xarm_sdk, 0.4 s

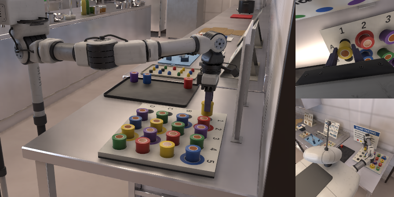R 883 88 72, 0 0 -100, 2 -100 0, 42. Base. Camera 1018 -999 487, -29 89 -34, 95 32 2
arm.set_servo_cartesian([883.2, 87.7, 71.6, 179.8, 0.1, 1.4])
arm.set_gripper_position(321)
base.move(0.0, 0.0, 0.0)

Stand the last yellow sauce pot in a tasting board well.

arm.set_servo_cartesian([883.4, 87.3, 41.9, 179.8, 0.2, 1.4])
arm.set_gripper_position(429)
base.move(-0.2, 0.1, 0.0)
